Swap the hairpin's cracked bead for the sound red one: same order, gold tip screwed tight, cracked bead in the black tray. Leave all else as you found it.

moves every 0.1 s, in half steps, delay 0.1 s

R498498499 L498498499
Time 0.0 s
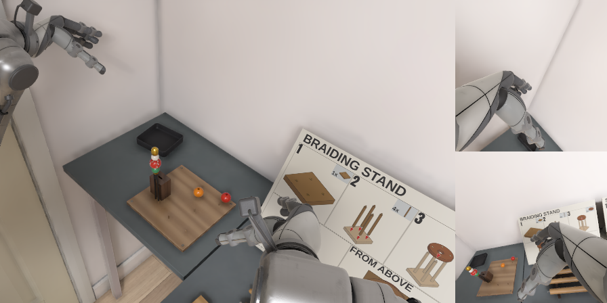C542 R522608331456567560584507554104t509490633i525612635m507613635r489613631e519615210 L439593427576556533536507407104t509510633i525388635m507387635r489387631e377643355

hold
Rr500489501
Rr499455493
Ri501500500r499437468
Rr500449443
Rr500478451
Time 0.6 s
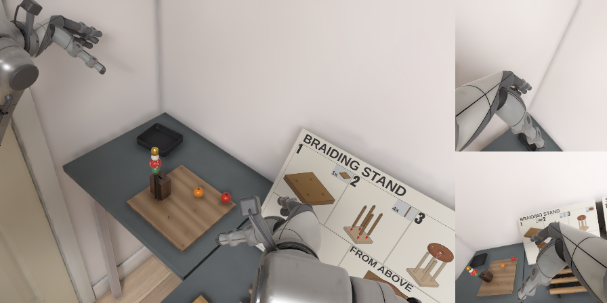C542 R522608331456567559584507554104t509490633i525612635m507613635r488565621e519615211 L439593427576556533536507407104t509510633i525388635m507387635r489387631e377643355

Rr501497475
Rr501501493
Rr501500498
Li499500500m500502500
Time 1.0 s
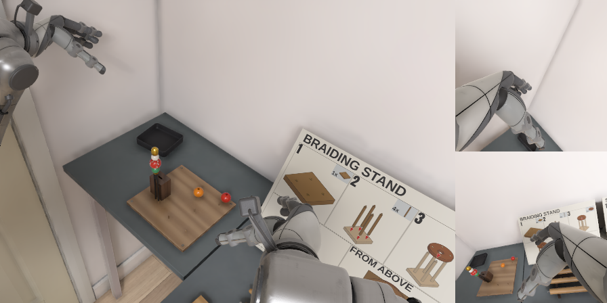C542 R522608331456567559584507554104t509490633i526612635m507613635r489544572e519615211 L439593427576556533536507407104t509510633i525388635m507387635r489387631e377643355

Li497500500m499521498r499511501
Li494500500m498547484r499545493
Li493500500m500557458r500563468
Lm501539455r501551444
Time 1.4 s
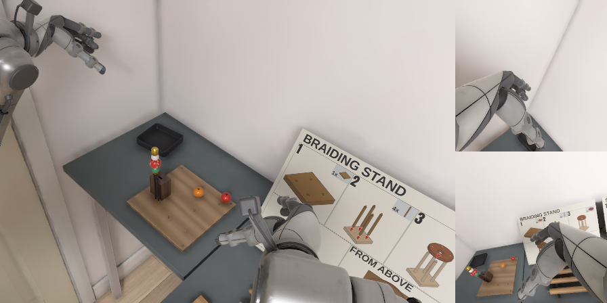C542 R522608331456567559584507554104t509490633i526612635m507613635r489543571e519615211 L439593427576556533536507407087t509510633i520388635m505426625r487421628e377643355

Lm502515469r502522451
Lm501504488
Lm500501493
Rt500502501i500499500 Lt500498501i499501500m500500495r500500498
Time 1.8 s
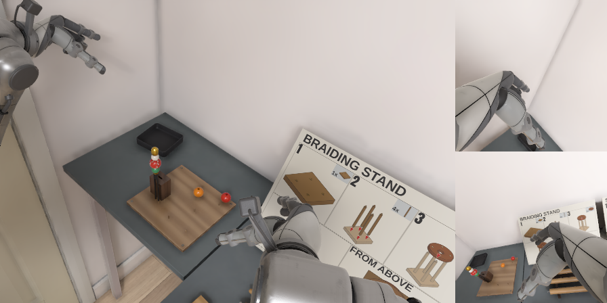C542 R522608331456567559584507554104t509490633i526612635m507613635r489543571e519615211 L439593427576556533536507407073t509510633i517389635m507453584r489457573e377643355

R495498494500500507500t501506501i500496501m500496500 L503504492500496503500t501494501i500504501
R490496487500502520500t501509501i500493500m500493500 L512516487501490506500t502491500i500506500
R489496482498504539500t502510500i500491500m500490500 L526534479502482511500t502490500i500507499
R490498477495506556500i500490500m500490500 L535554474502474517500t501494499i500507499
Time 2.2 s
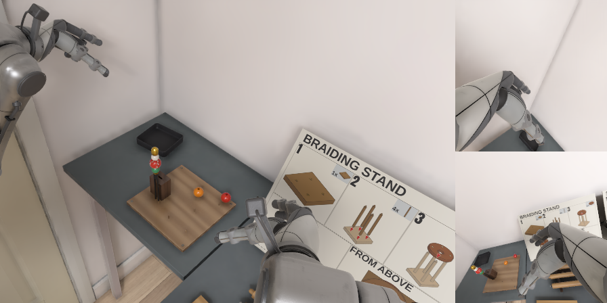C542 R520607329450563560583516553093t510497634i526605636m506607635r489543571e519616210 L441596425572558538540509409061t510502635i517397636m507453580r489457571e379644354

R489500474492506571500i500490500m500489500e484520505 L530576463509470514500t501495499i500508499e484520451
R485500474491506583500t500502499i500490500m500489500e478526509 L514598451520474507500t501493500i500509500e430526430
R479500472486508589500t501506500i500490500m500489500e477526508 L488608449514494495500t502491500i500510500e391526409
R478498473483510590500t501509500i500490500m500490500e477526508 L469608454497522480500t502490500i500510500e364512408
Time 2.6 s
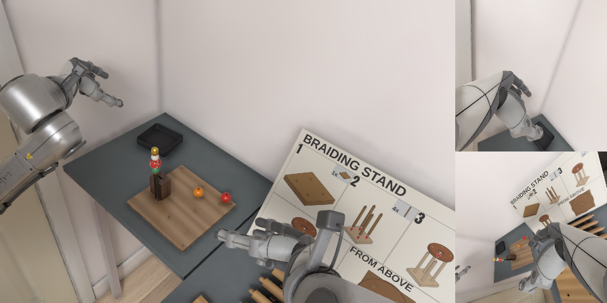C542 R517606324426531560564561547073t511503634i526592636m506593635r489543571e515620210 L446614417558559555556521419047t511493634i517408635m507453580r489457571e375648342

R480500477480510587500t502510500i500489500m500490500e476526509 L471604458475532474500t502489500i500510500e375500429
R482500481475510586500t502510500i500489500m500490500e477524510 L487602458454528475500t502489500i500510500e422494457
R485502484471512586500t502511500i500489500m500489500e477522508 L506596455442522491500t502491500i500511500e472496491
R486502485469512584500t502510500i500490500m500489500e475524506 L521586448438518509500t501493500i500504500e512500521
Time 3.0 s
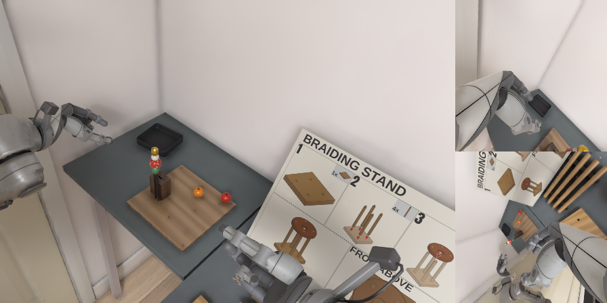C542 R513604319425490566514594530047t513516634i526578636m506580635r489543571e510625211 L442637407576558529541492409027t514480634i517421635m507453580r489457571e352649326

R487500488467512585500t502510500i500494500m500495500 L533566432451520529500t501493500i500504500e543504530
R484500491463512582500t502510500i500496500m500495500 L541544416470528543500t499498500i500506499e560504530
R483498492462510581500t500499500m500498500 L551520408497540538500t501484496i503522494m500500497r500499497e542502527
R486498495460510580500t500510498i499492498m500491498r500500498 L566500412520550517500t500500501i500501500m500500501r501500500e506498522
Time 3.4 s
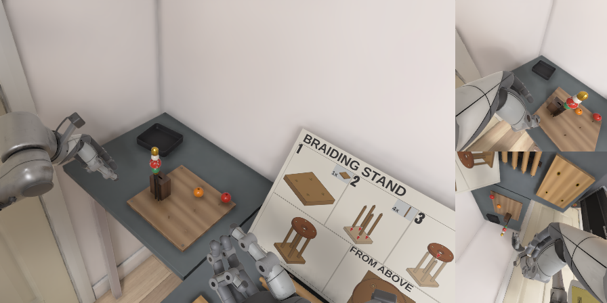C542 R511604318447468578456589507026t515528634i526570636m506571636r489543571e504630212 L450650390563577498529473408016t515473634i517429635m507453580r489457571e358650330

R487498500457510580500t500501500i500499500m500499500r500500501 L569490427528552499500t499499500i499498501m500500501r500500501e484494515
R488496503455510576500t500503500r500500501 L565488443528546486500t499505502i498489503e474492511
R490498507453510577500t500502500i500501500m501500500r500500501 L554490458523536482500e475494506
R491500508453512577500t501517495i499492497m500492496r500500497 L538492469518526483500e481496506
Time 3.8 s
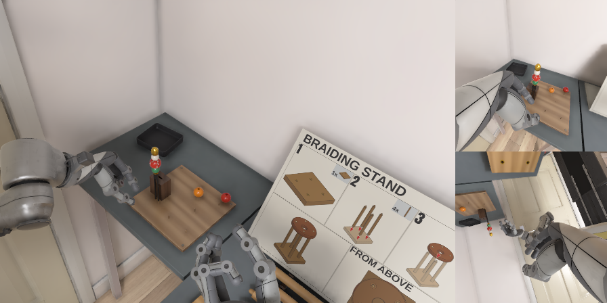C542 R510604318473471592413548489021t515531634i526568636m506568635r489543572e499634212 L464649375562578492496492400014t515471634i517429635m507453580r489456571e357649332

R493500512453512577500t500500501i500501500m500501500r500500499 L522492481511516488500e488498503
R495500514453510577500t499496502r500500501 L508496493
R494500515451510576500
R495502516451512576500r500500501 L498498499501502498500
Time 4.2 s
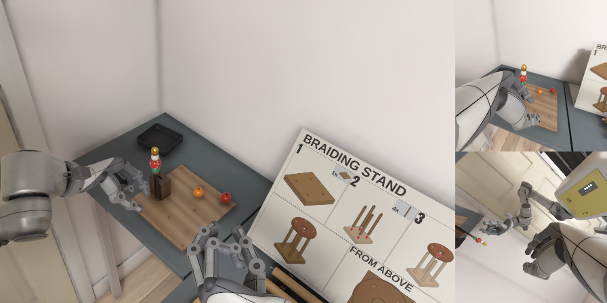C542 R510605322491497600401488491018t516533634i525568635m507568635r489543571e496636211 L469649372566575490486500401015t515471635i517428635m507453580r489456571e354649333

R497502518451512576500
R496504519453512577500
R494508521453514577500
R496512522453516577500
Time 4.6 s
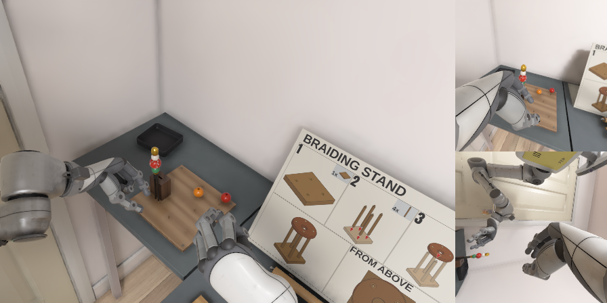C542 R510607326492529595424437513020t516532635i525568635m507569635r489543572e497635207 L469648372566574490485500401015t515471635i517428635m507453580r489456571e353649333

R498512523455516576500
R498516523457518578500e515488486
R496520522460520580500e516486485
R495522524463522580500e522478481
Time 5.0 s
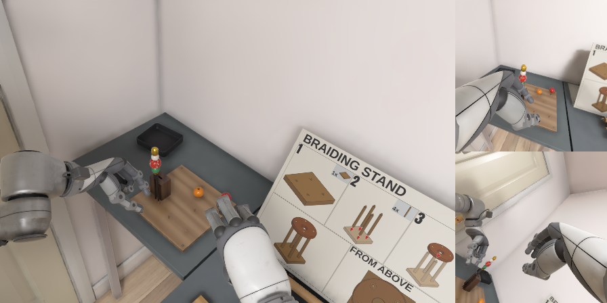C542 R509612331479552583473415546020t516532635i525568635m507569635r489543572e500632204 L469649372566574490485500401015t515471635i517428635m507453580r489456571e353649333

R495526524466524579500
R494532521469528582500
R492536517475534581500
R491538516479538579500
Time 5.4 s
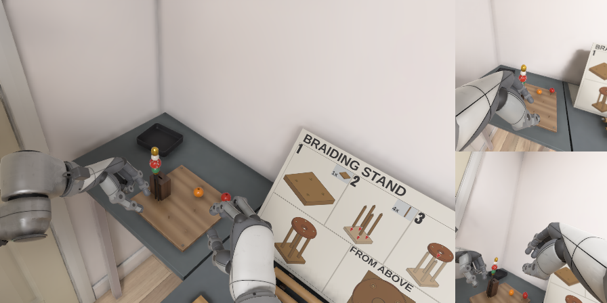C542 R507618336461552576533431565020t516532635i525568635m507569635r489543572e506626199 L469648372566574490485500401015t515471635i517428635m507453580r489456571e353648333

R489540512482544574500
R488542509483550570500e530472507
R488540503481552558500
R487536500481546546500 L497498500
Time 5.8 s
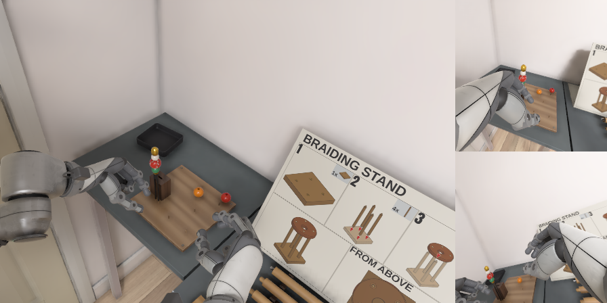C542 R506627338462540583581471551020t516532635i525568635m507569635r489543572e513619198 L469649372566574490485500401015t515471635i517428635m507453580r489456571e353648333

R490526497483538532500
R491516496487528520500
R492508497492516511500
hold
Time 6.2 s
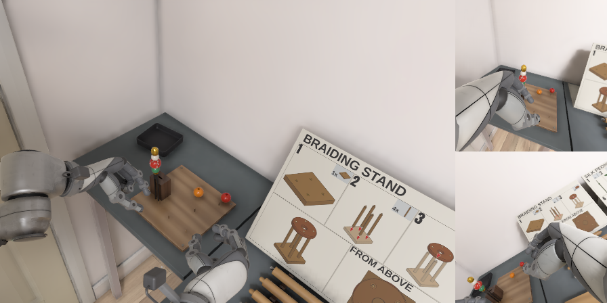C542 R505632338474542587595496530020t516532635i525568635m507569635r489543572e512621202 L469648372566574490485500401015t515471635i517428635m507453580r489456571e353648333

R497498500
hold
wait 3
R496496499 L496496499
hold
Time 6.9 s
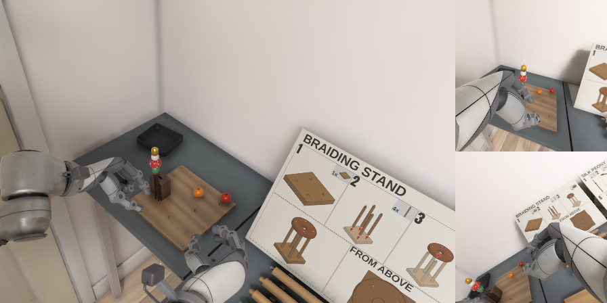C542 R505632338475542587596497529020t516532635i525568635m507569635r489543572e512622203 L469648372566574490485500401015t515471635i517428635m507453580r489456571e353648333

R498496499 L498498499
hold
hold
R498500499 L498500499
R498510499e505508504 L498510499e504514501
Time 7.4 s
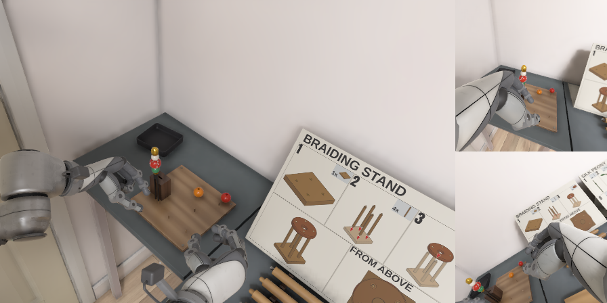C542 R505632338475542587596497529020t516532635i525568635m507569635r489543572e512622203 L469648372566574490485500401015t515471635i517428635m507453580r489456571e353648333

R497526500e506524505 L498528499e504530501
R498540499e503538502 L498540499e502542501
R498544499e499544502 L498542499e502544501
R498538499e502542501 L497536500e503542502
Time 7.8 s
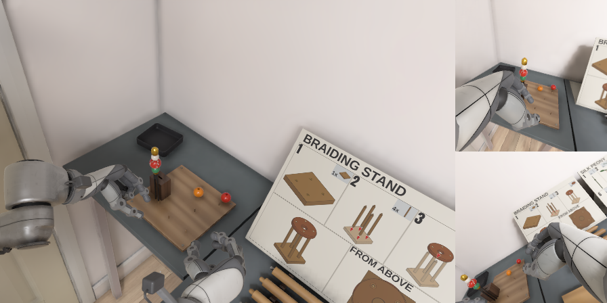C542 R505639338475542587596497529020t516532635i525568635m507569635r489543572e512627203 L469655372566574490485500401015t515471635i517428635m507453580r489456571e353654333

R498522499e503526502 L497522500e505528504
R498506499 L498508499e503510502
Le502500501
hold
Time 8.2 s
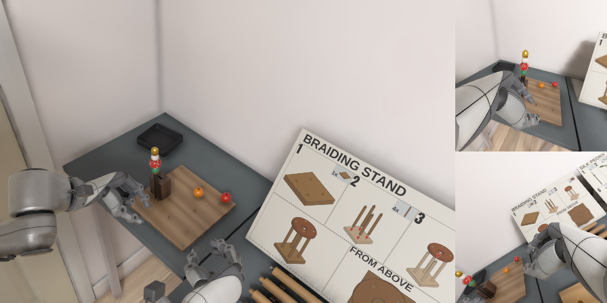C542 R505643338475542587596497529020t516532635i525568635m507569635r489543572e513632203 L469659372566574490485500401015t515471635i517428635m507453580r489456571e354660333

hold
hold
B500499503
B501495512
B503488525
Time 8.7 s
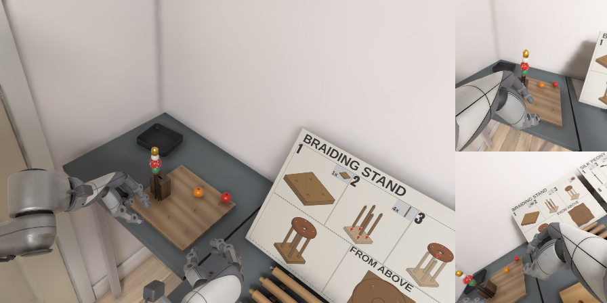C542 R504643339474542587595497530020t516532635i525568635m507569635r489543572e513632203 L468659372566574491486500401015t515471635i517428635m507453580r489456571e353660333

B504482538
L502498497 B505477550
B507473561
B508469569
